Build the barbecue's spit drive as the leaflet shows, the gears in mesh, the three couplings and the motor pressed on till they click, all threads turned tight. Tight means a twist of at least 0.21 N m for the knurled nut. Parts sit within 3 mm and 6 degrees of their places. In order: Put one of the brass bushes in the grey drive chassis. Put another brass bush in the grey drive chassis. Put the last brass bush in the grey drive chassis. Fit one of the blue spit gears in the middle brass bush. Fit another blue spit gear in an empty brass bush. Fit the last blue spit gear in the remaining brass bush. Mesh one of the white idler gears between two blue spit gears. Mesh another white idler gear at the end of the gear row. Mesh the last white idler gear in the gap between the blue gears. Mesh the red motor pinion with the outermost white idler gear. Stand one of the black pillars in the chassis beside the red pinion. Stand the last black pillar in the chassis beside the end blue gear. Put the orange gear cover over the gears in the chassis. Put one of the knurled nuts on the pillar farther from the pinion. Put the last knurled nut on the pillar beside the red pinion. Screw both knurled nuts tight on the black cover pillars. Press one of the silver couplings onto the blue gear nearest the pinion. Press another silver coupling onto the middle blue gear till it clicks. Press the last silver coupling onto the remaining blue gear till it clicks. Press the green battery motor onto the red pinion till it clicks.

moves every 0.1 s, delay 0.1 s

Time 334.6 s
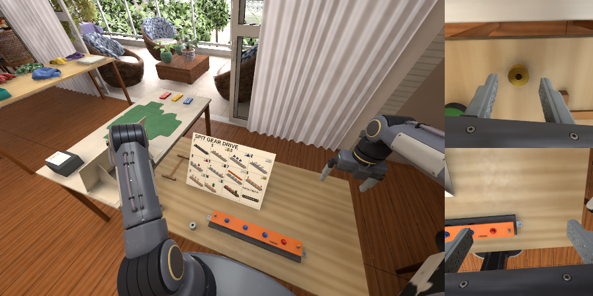C544 R603620331500600500594500465110e592540256 L402696386500600500545500589048e435581342

L500514499
L501511499
L500507499
L500503499
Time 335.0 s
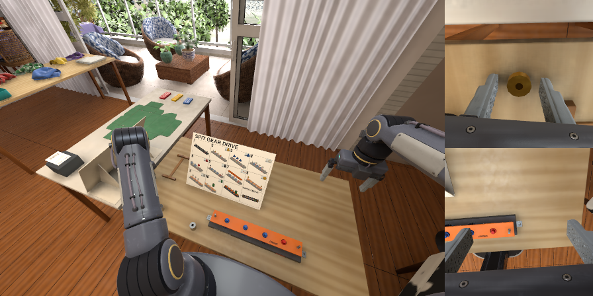C544 R603620331500600500594500465110e592540256 L402701386500600500545500589048e434585343

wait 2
L501499499500500500460
L501499499500500500460
L500499499500500500460
L500499499500500501460
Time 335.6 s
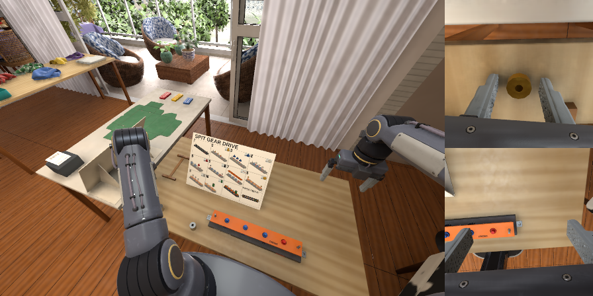C544 R603620331500600500594500465110e592540256 L402701386500600500545500589033e434585343

hold
L501499499500500500500
hold
hold
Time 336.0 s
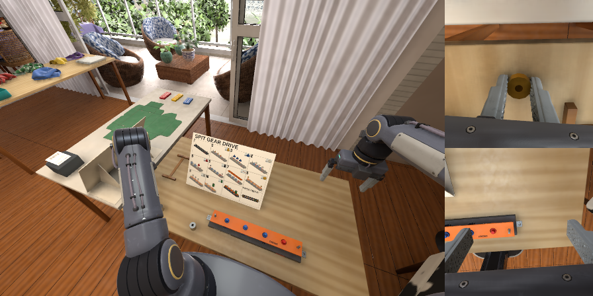C544 R603620331500600500594500465110e592540256 L402701386500600500545500589025e434585344

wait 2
L501491499
L502482498
L509477494
L519476489
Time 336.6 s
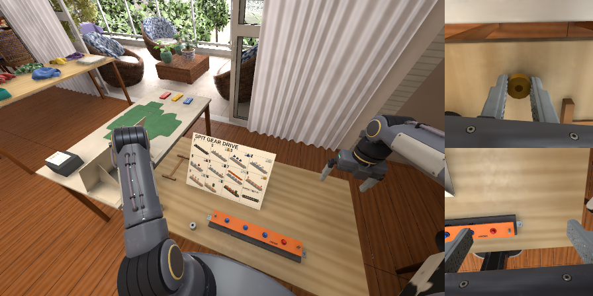C544 R603620331500600500594500465110e592540256 L402697385500600500545500589025e436580342

L530478482
L539479477
L544482474
L546484473
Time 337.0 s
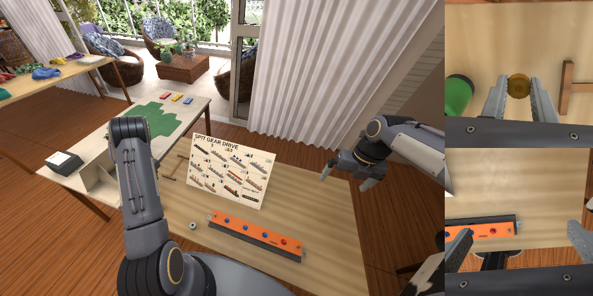C544 R603620331500600500594500465110e592540256 L415688378500600501545500589025e444566337

L547486472
L547488472
L548489472
L547491473
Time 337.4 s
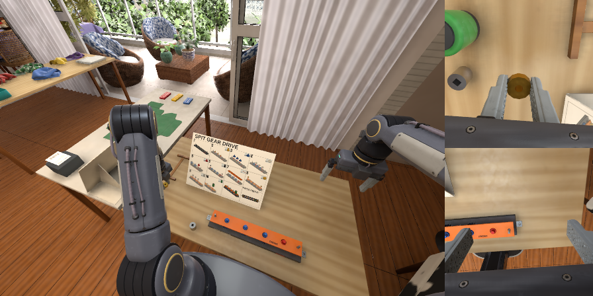C544 R603620331500600500594500465110e591540256 L435683367500600501545500589025e454556330

L547492473
L547493472
L547493472
L548494472
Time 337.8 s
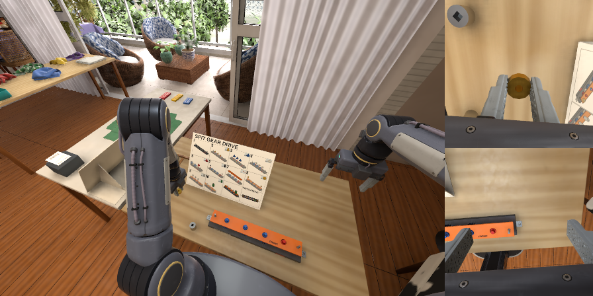C544 R603620331500600500594500465110e591540256 L455680356500600500545500589025e466549324

L548495472
L547497472
L547498472
L546499473
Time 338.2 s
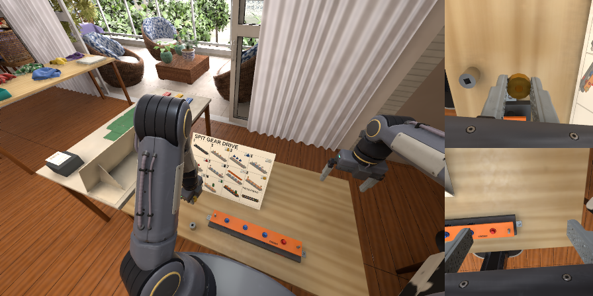C544 R603620331500600500594500465110e591540256 L475679345500600500545500589025e479546317

L542501476
L535504479500500500500
L526507484
L516508490
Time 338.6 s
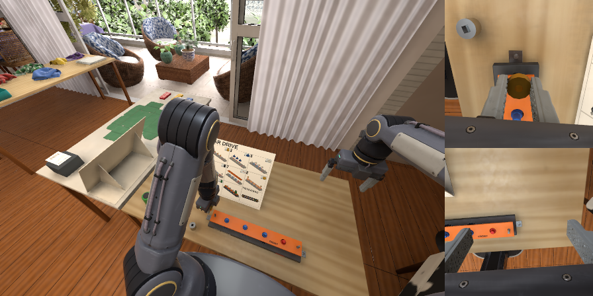C544 R603620331500600500594500465110e591540256 L491680335499600500545500589025e491547312

L508505495
hold
hold
hold
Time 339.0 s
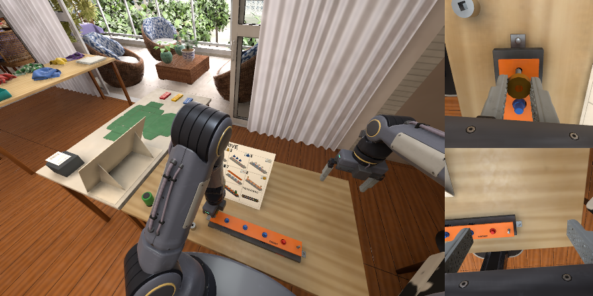C544 R603620331500600500594500465110e591540256 L495682333499600500545500589025e493548312

hold
hold
L498500500
hold
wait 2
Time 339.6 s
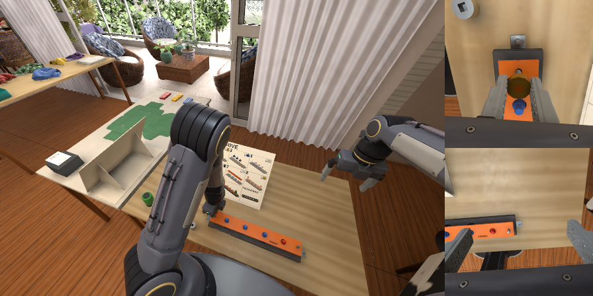C544 R603620331500600500594500465110e591540256 L494682334499600500545500589025e493548313

L500502498
L500504498
L500506498
L499506499
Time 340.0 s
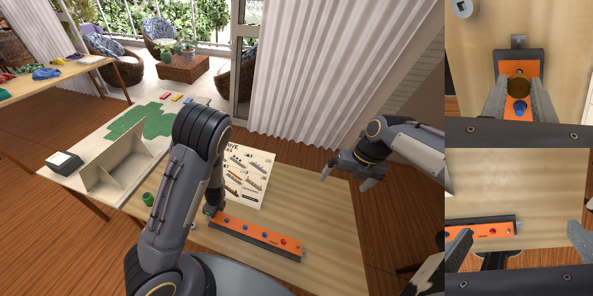C544 R603620331500600500594500465110e591540256 L494683333499600500545500589025e493549314

L499506499
L500505499500500499500
L500507499
L499509500
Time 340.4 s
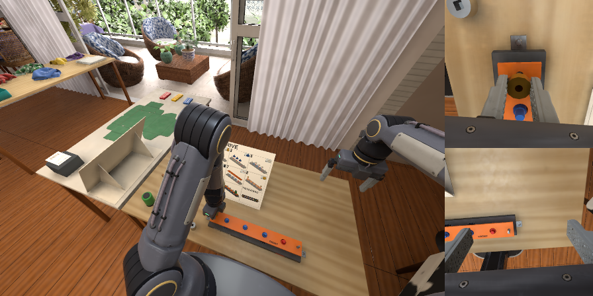C544 R603620331500600500594500465110e591540256 L494686333500600500545500589025e493551317

L499508500
L499504499
L499501499
hold
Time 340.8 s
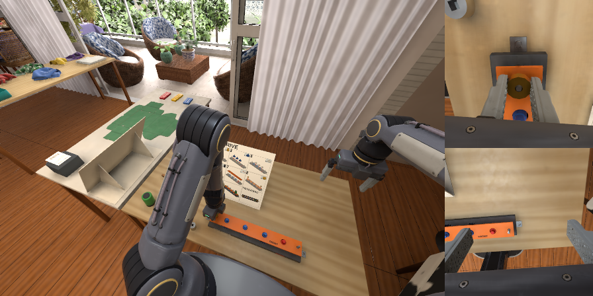C544 R603620331500600500594500465110e591540256 L494689333500600500545500589025e493553320

hold
L499500499500500500511
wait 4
L500500500
hold
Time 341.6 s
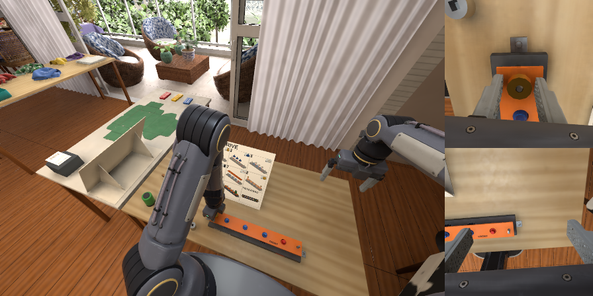C544 R603620331500600500594500465110e591540256 L494689333500600500545500589036e493553320

hold
hold
L499491499
L498482499
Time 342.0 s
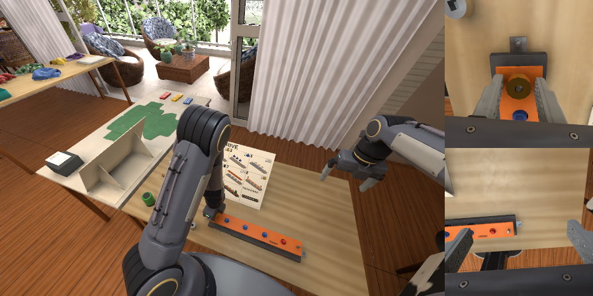C544 R603620331500600500594500465110e591540256 L494688333500600500545500589036e493552318

L491476501
L482475503
L470477506
L458480509
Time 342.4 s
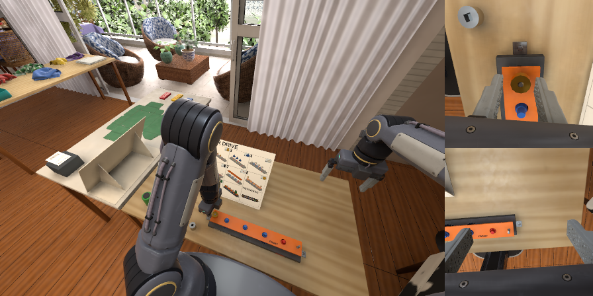C544 R603620331500600500594500465110e591540256 L487678335500600500545500589036e486544311

L451486511
L447490511
L452495510
L459499508
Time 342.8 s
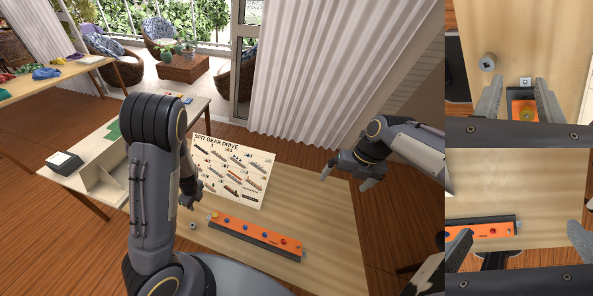C544 R603620331500600500594500465110e591540256 L467673339501600500545500589036e471541312

L469504507
L479506505
L490504502
hold
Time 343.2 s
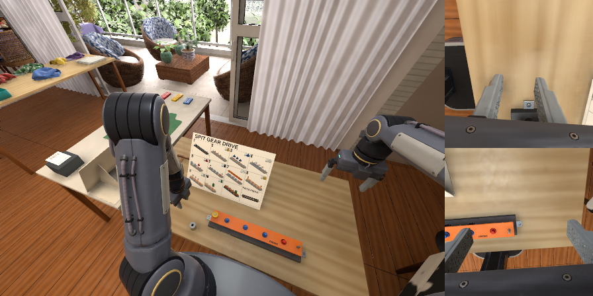C544 R603620331500600500594500465110e591540256 L458675342500600500545500589036e464543315

L500500499
hold
hold
B505504500
B513512500
